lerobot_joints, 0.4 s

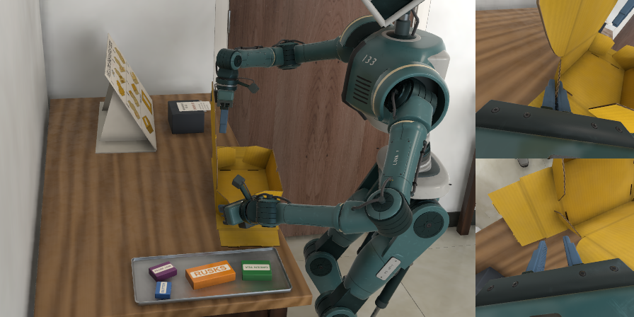R joints 60 44 -60 100 76 -90 55, 479 -174 119, 6 22 -97, 8 97 22, 33. L joints 30 57 -58 98 -56 22 -72, 485 164 39, 48 -77 -42, -85 -53 3, 2. Torso joints 402. Base. Camera 577 1699 976, -7 -89 -46, -100 6 4
{"right_j1.pos": 59.9, "right_j2.pos": 43.7, "right_j3.pos": -59.8, "right_j4.pos": 100.4, "right_j5.pos": 76.0, "right_j6.pos": -89.6, "right_j7.pos": 54.7, "right_grip.pos": 30, "left_j1.pos": 29.8, "left_j2.pos": 57.3, "left_j3.pos": -58.4, "left_j4.pos": 97.7, "left_j5.pos": -56.4, "left_j6.pos": 21.7, "left_j7.pos": -72.4, "left_grip.pos": 2, "t1.pos": 402.4, "forward.pos": 0.0, "left.pos": 0.0, "turn_left.pos": 0.0}

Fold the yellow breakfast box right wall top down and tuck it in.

{"right_j1.pos": 54.1, "right_j2.pos": 53.4, "right_j3.pos": -54.8, "right_j4.pos": 105.7, "right_j5.pos": 82.8, "right_j6.pos": -88.9, "right_j7.pos": 70.9, "right_grip.pos": 79, "left_j1.pos": 40.3, "left_j2.pos": 58.2, "left_j3.pos": -68.4, "left_j4.pos": 97.4, "left_j5.pos": -63.8, "left_j6.pos": 24.1, "left_j7.pos": -56.4, "left_grip.pos": 0, "t1.pos": 401.9, "forward.pos": 0.0, "left.pos": 0.0, "turn_left.pos": 0.0}
